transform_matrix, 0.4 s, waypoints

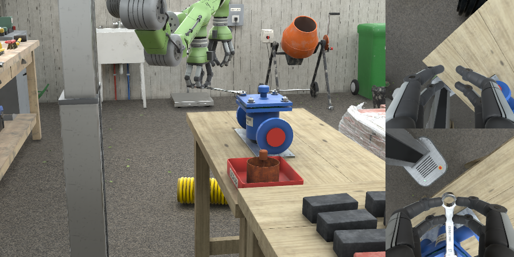R 283 158 967, 1 0 -100, 58 81 1, 19, tips 19 -18 130, 18 17 130, -18 12 130, -18 -14 130. L 409 419 1020, 0 0 -100, 74 -67 0, 22, tips 18 19 147, 18 -19 147, -18 -19 146, -18 19 146. Base. Camera 0 -1634 1315, 14 95 -26, 99 -14 -1
right matrix: -0.814 0.581 0.009 0.283 0.581 0.814 0.001 0.158 -0.007 0.006 -1.000 0.967; gripper: 0.019; thumb: 0.019 -0.018 0.130; index: 0.018 0.017 0.130; middle: -0.018 0.012 0.130; ring: -0.018 -0.014 0.130
left matrix: 0.672 0.741 0.001 0.409 0.741 -0.672 0.004 0.419 0.004 -0.002 -1.000 1.020; gripper: 0.022; thumb: 0.018 0.019 0.147; index: 0.018 -0.019 0.147; middle: -0.018 -0.019 0.146; ring: -0.018 0.019 0.146
base: 0.000 0.000 0.000

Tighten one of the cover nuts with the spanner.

right matrix: -0.829 0.560 0.007 0.275 0.560 0.829 0.000 0.156 -0.006 0.004 -1.000 0.968; gripper: 0.004; thumb: 0.018 0.000 0.117; index: 0.019 -0.009 0.111; middle: -0.017 -0.010 0.115; ring: -0.017 0.010 0.115
left matrix: 0.672 0.741 0.001 0.409 0.741 -0.672 0.004 0.420 0.003 -0.002 -1.000 1.019; gripper: 0.021; thumb: 0.019 0.018 0.147; index: 0.018 -0.019 0.146; middle: -0.018 -0.019 0.147; ring: -0.018 0.019 0.147
